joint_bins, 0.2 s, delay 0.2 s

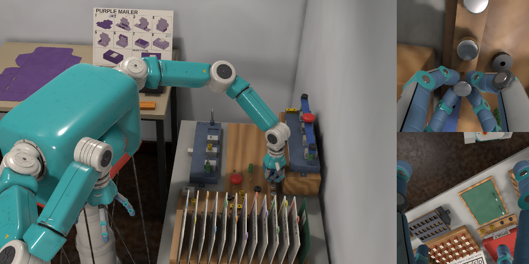R joints 68 64 -27 136 -65 115 -128, 283 -248 401, 0 0 -100, 79 62 0, 126, tips 0 -73 123, 72 0 123, 0 72 123, -72 0 123. L joints 66 56 -95 60 102 -57 90, 525 446 57, 1 0 -100, -25 -97 -1, 14, tips 0 14 123, 14 0 123, 0 -14 122, -13 0 123. Torso joints 554. Base. Camera 896 -935 1388, -35 70 -62, 89 45 1

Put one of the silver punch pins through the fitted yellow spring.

130 128 128 127 130 129 129 255 128 128 128 128 128 128 128 128 128 128 128 128 137 151 122 164 124 129 132 1 128 128 128 128 128 128 128 128 128 128 128 128 126 128 128 128
